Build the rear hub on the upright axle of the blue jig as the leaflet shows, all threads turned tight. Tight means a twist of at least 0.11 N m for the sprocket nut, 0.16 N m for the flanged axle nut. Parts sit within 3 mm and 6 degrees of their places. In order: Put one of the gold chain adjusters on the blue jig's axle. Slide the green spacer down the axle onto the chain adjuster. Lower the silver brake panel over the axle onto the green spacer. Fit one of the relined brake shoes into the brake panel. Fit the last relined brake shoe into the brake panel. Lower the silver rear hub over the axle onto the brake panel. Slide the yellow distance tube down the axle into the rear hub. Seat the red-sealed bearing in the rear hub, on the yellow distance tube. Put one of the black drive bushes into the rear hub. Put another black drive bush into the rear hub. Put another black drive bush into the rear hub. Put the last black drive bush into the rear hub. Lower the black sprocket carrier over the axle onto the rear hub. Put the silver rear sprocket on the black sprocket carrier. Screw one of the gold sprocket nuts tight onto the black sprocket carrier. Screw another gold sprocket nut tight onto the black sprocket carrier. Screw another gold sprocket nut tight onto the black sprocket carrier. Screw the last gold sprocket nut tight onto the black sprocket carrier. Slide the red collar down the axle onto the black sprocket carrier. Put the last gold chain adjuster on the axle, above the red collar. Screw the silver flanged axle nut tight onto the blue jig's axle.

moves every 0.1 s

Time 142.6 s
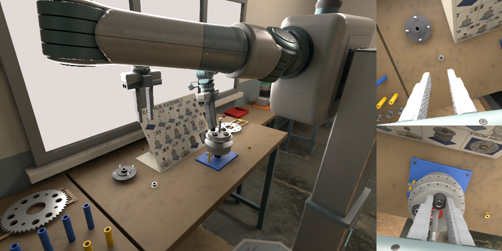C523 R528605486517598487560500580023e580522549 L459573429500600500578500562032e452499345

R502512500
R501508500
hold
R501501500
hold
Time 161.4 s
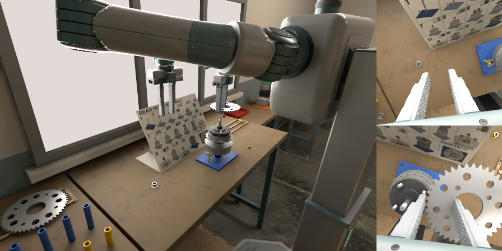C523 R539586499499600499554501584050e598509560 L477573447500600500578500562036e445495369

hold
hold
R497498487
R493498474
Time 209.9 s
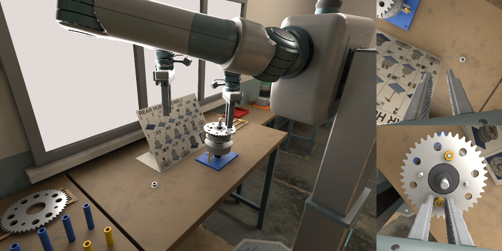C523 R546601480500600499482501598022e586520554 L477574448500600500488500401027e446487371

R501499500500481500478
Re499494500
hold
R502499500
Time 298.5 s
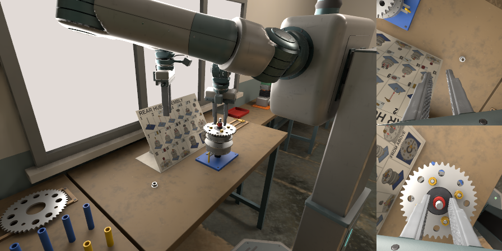C523 R536598480507598520593500464034e569520541 L477574448500600500488500401027e447487371

R502493501
R503485503500498500500
R506482513499495501500
R512488528498491501500
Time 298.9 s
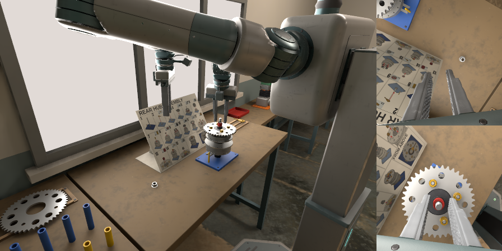C523 R537594481506598520594501467034e570517542 L477574447500600500488500401027e447487371

R519500546498487501500
R525511561497484501500
R529518570497482500493
R531521574497481500500
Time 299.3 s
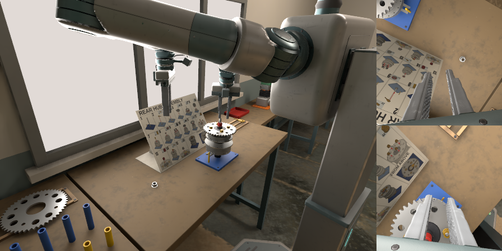C523 R544597501502599517599500484027e589517555 L477574448500600500488500401027e447487371

R531522574497480500500e584503539
R531522574497480500500e585499533
R531521574497480500500
R531521574497480500500
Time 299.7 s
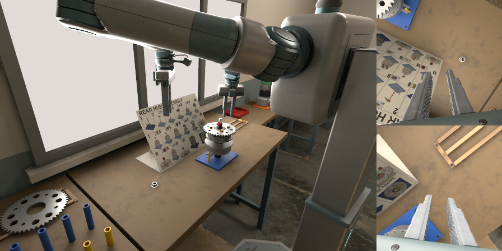C523 R554605525499599513600500507027e616517567 L477574448500600500488500401027e447487370

R531521575497480500500
R531522575497480500500
R532522575497480499500
R532521575497481499500
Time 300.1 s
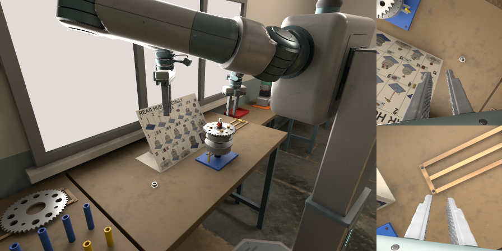C523 R564612550497600508596501529027e641518570 L477574448500600500488500401027e447487370

R532521575497480499500e543502499
R531521575498480499500e536503498
R531522574498480499500e525503498
R531522574498480499500
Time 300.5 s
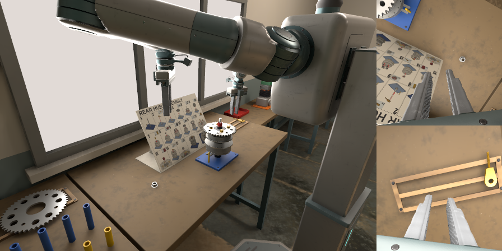C523 R575620574497600504587501549027e654519569 L477574448500600500488500401027e447487370

R531521574498480498500
R531520573498481498500
R528521565499482498500
R523524552499484499500
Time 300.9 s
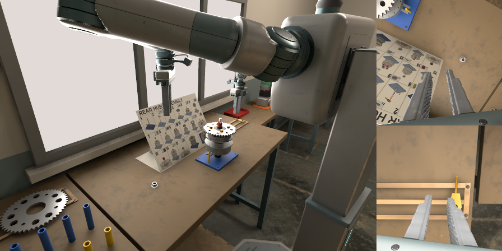C523 R585627597499600500575501566027e657522569 L477574448500600500488500401027e447487370

R516525536500487499500
R508523520500492499500
R503517508
hold
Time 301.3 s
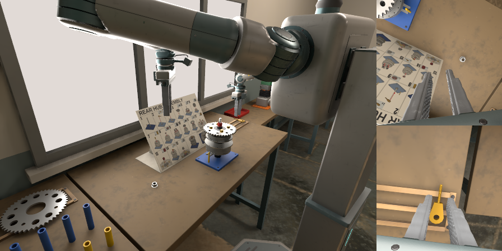C523 R588635605500600499569501573027e654527568 L477574448500600500488500401027e447487370

hold
hold
R501499499
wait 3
R500499499
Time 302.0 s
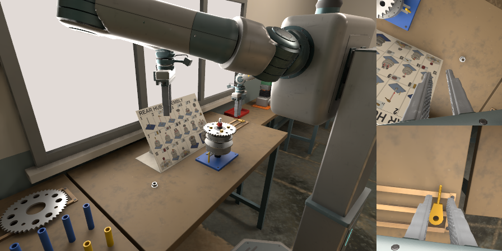C523 R588635605500600500569500573027e654528568 L477574448500600500488500401027e447487370

R499499499
hold
hold
hold
R501506499
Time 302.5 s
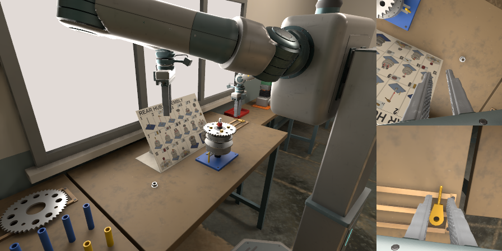C523 R587635605500600500569500573027e654528568 L477574448500600500488500401027e447487370

R500514499
R500519499
R501519499
R501512500
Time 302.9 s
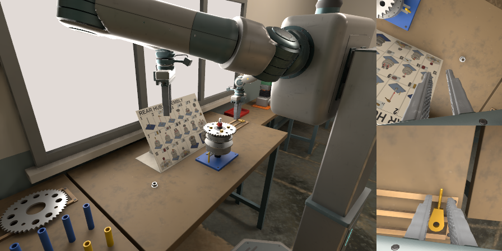C523 R587641605500600499569500573027e652531568 L477574448500600500488500401027e447487370

R501506499
hold
hold
R500499499500500500472
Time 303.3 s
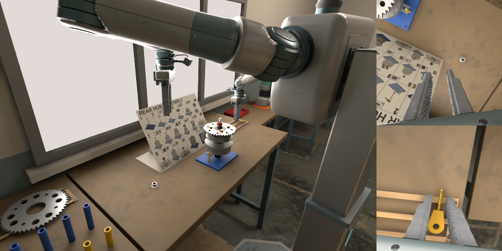C523 R587642605500600500569500573022e652532568 L477574448500600500488500401027e447487370

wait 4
R501499499
hold
hold
R500489496500502500500
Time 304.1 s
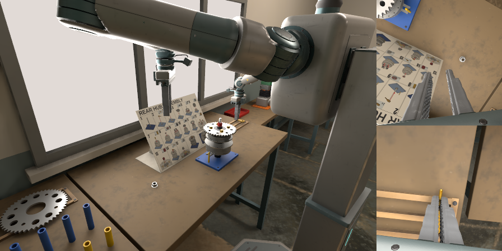C523 R587642605500600499569500573004e652532568 L477574448500600500488500401027e447487370

R498479490500504500500
R493470474500510500500e509480502
R489468456500516500500e510478502
R484467440500521500500e508479502
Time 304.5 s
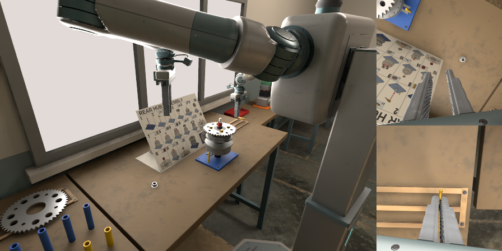C523 R585633596500600500577500564004e655526569 L477574448500600500488500401027e447487371

R482468430500523500500e503482502
R480468425499524500500e498485502
R480468423499525500500e492487502
R480468423499526500500e485490502
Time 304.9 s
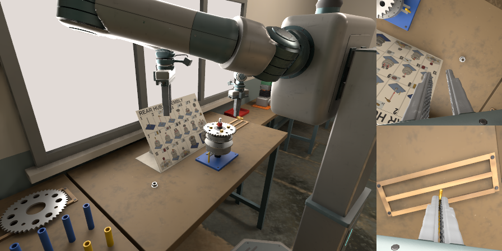C523 R577623572499600501591500541004e656521569 L477574448500600500488500401027e447487371

R480468423499526500500e479492502
R480468423499525500500e474493502
R480468423499525500500e468493502
R480468423499527500500e461494501
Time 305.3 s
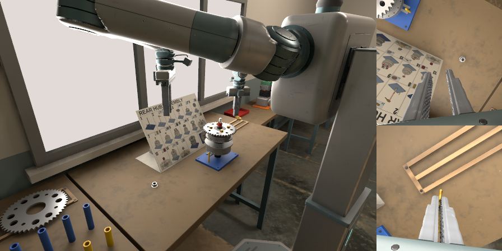C523 R570613548499600501599500513004e649518570 L477574448500600500488500401027e447486371

R480468423499529500500e455494500
R479468423499530500500e448495498
R480469423499529500500e442495495
R480469424499527500500e439494493
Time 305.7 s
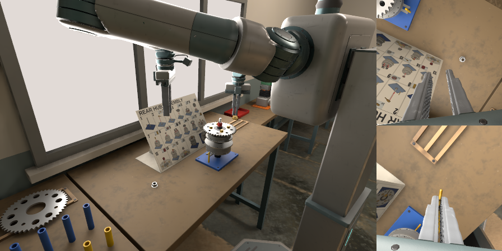C523 R563603523500600501598500480004e633516570 L477574448500600500488500401027e447487371

R481468424499525500500e432492487
R481468424499524500500e429492483
R481468425499522500500e426489478
R483472432499520500500
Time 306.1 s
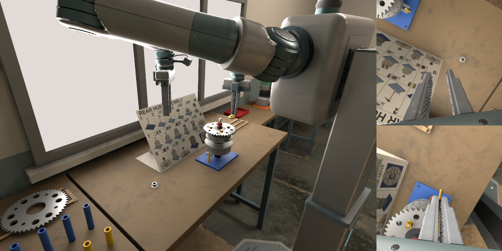C523 R556592498500600501589500455004e610512565 L477574448500600500488500401027e447487371

R485476441499516500500
R490482457499512500500
R494487471500507500500
R498493484500504501500
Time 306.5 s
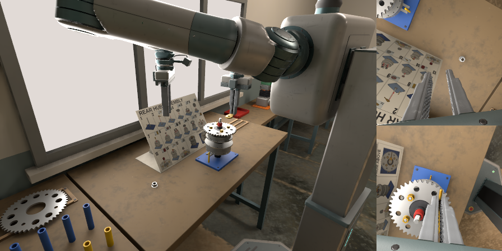C523 R551587484500600501583500444004e593509558 L477574448500600500488500401027e447487371

hold
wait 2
R501499500
hold
hold
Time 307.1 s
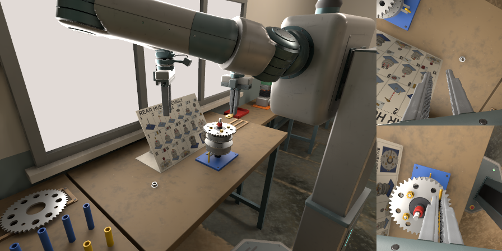C523 R551586483500600500582501443004e591509557 L477574448500600500488500401027e447487371

hold
R502499501
hold
hold
hold
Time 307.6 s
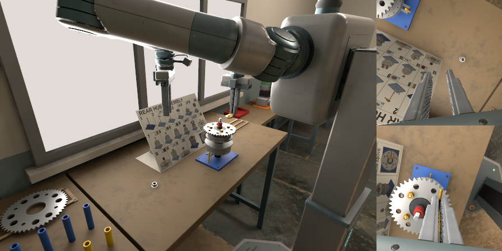C523 R551586484500600500582501443004e592509557 L477574448500600500488500401027e447487371

R492500506
R482501513499500501500
R477503516
R479504515
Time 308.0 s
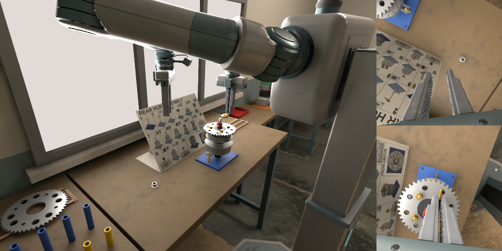C523 R546587487499600500582500443004e593510558 L477574448500600500488500401027e447487371

R486507510
R493509505
R499510502500500501500
R501510500
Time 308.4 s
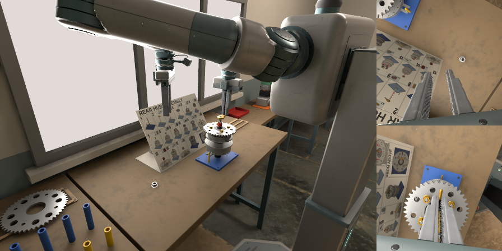C523 R543590489499600500582501443004e593512558 L477574448500600500488500401027e447487371

R502507500
R502504500
hold
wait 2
R502503500
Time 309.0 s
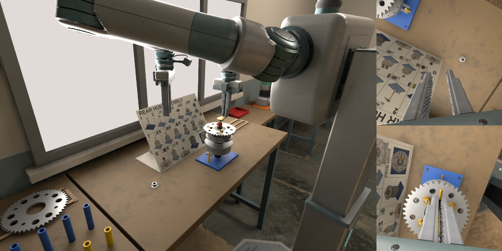C523 R543592489498600499582501443004e593514558 L477574448500600500488500401027e447487371

R502507500
R502510500
R502509500
R502506500
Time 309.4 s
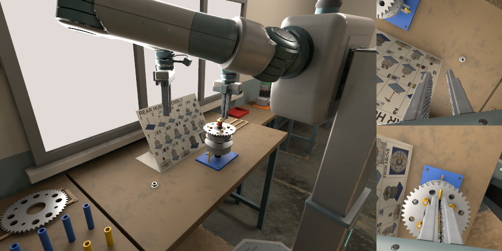C523 R543595489498600499582501443004e593516558 L477574448500600500488500401027e447487371

hold
hold
hold
hold
R502500500500500500512
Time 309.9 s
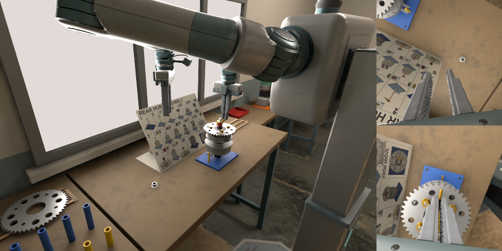C523 R543595489498600499582501443004e593516558 L477574448500600500488500401027e447487371

hold
hold
hold
R503494501500498500500 L500504498500496501513
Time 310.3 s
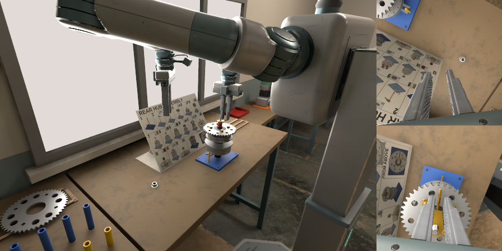C523 R543596489498600499582501443016e593517558 L477574448500600500488500401027e447487371

R507486505500495500500e506486503 L498513494500490500500
R517480516500488500500 L495529487500479500500
R532479530500479500500 L492545480500467500500e497536484
R545481543500472500500 L489559475500458500500e497545477
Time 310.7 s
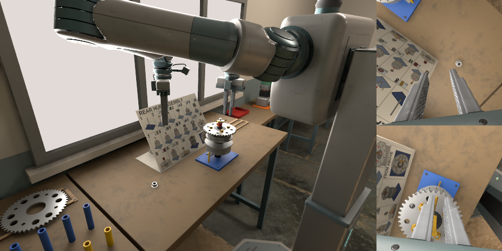C523 R549590495499600499590501456016e599511561 L475584444500600500514500401040e446492368

R555482552500466500500 L488566472500452500500e499544476
R559481556501464500500 L487569471500450501500
R561481557501462499500 L486570470500449501500
R561481558501461499500 L486570469500449501500
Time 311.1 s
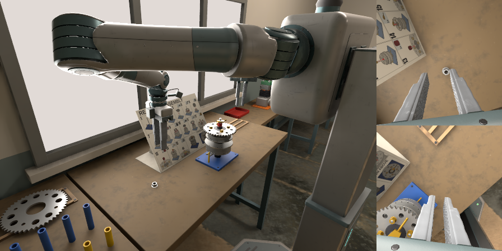C523 R568584513498600499600501495016e628506569 L470607434500600500564500424040e446505360

R560481558501459499500 L485570469500449500500
R560481558501459499500e600491496 L487566473500453500500
R560481558501460499500e597493489 L490559479500459501500
R557482555501465499500e587496483 L494547486501470501500e503528499
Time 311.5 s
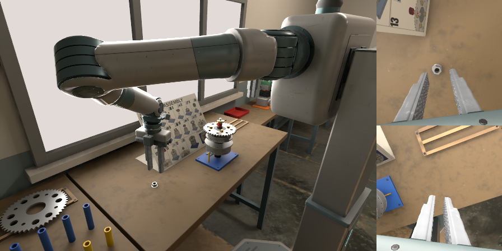C523 R587578532499600499592501540016e661503568 L465629426500600499594499466040e447515356

R551484550501470499500e573498481 L497533493501483501500e502522500
R542487539501478499500 L499521496e502518499
R529491527501485499500
R518494516 L501503499500499500500
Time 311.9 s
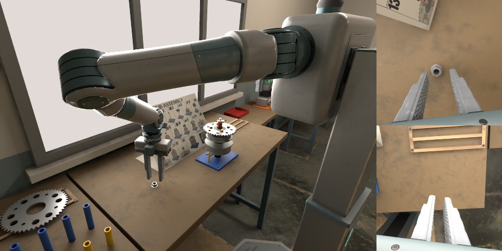C523 R600574545499600499579501561016e683503562 L465636425500600500597500476040e448521356

L501500500
R503498503500499500500 L501499500500500500500
hold
L501499499
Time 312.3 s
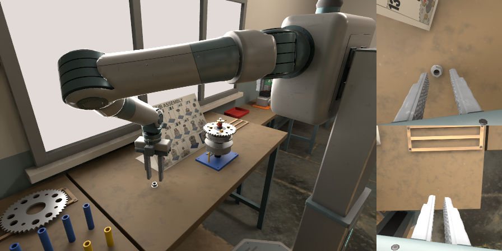C523 R601574546500600499578501562016e685503561 L465636425500600500597500476040e448522356

hold
hold
R501500499
hold
R501501498 L500499499
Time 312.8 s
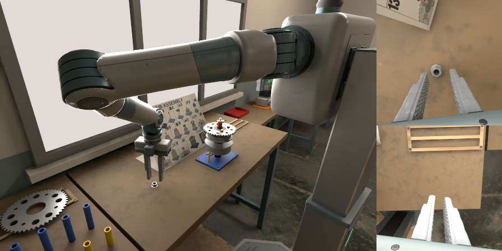C523 R601574546500600499578501562016e685503561 L465636425500600500597500476040e448522356

hold
hold
hold
L499508501
L497516502500499500500
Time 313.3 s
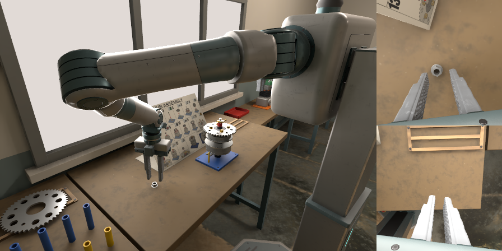C523 R601574546500600499578501562016e685503561 L464636425500600500597500476040e448522356

R500499500 L497522502
R500499500 L498521501
L500515500
L500507500
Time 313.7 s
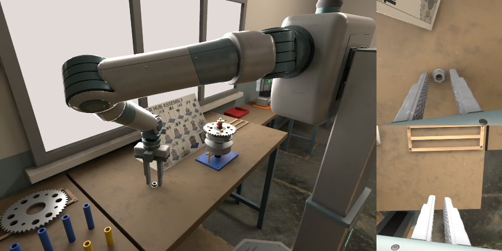C523 R601574546500600499578501562016e685503561 L463643425500600500597500477040e447525359

hold
hold
L501499500500500500460
hold
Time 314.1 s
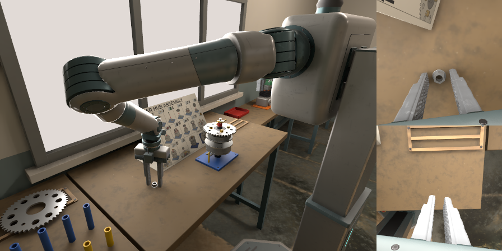C523 R601574546500600499578501562016e685503561 L463644425500600500597500477034e447525359

hold
hold
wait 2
L503489500500497500500
L507478503500493500500
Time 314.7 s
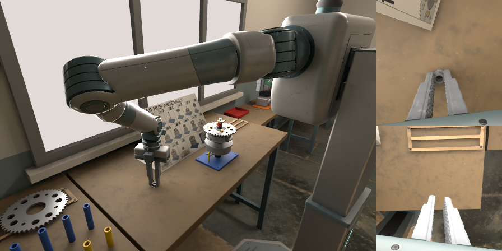C523 R601574546500600499578501562016e685503561 L464643426500600500597500477018e447525359

L519467512500484500500
L532462522500475500500
L544459532500466500500e492497531
L550458538500462500500
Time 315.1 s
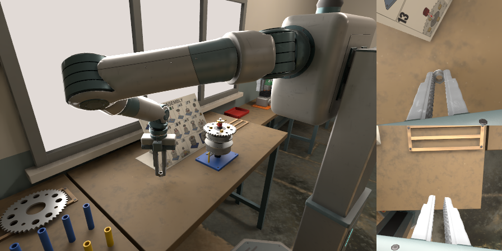C523 R601574546500600500578501562016e685503561 L472632431500600500600500501018e446523362

L553457541500460500500
L553457543500459500500
L552457545500458499500e492499564
L550458547500458499500e495497571
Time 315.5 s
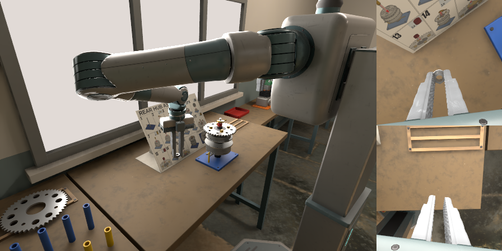C523 R601574546500600499578501562016e685503561 L489618445499600500589501545018e443523379

L549458547501455499500e499495573
L551457546501453500500e503495576
L553457543501453500500e508492578
L555457540500455499500
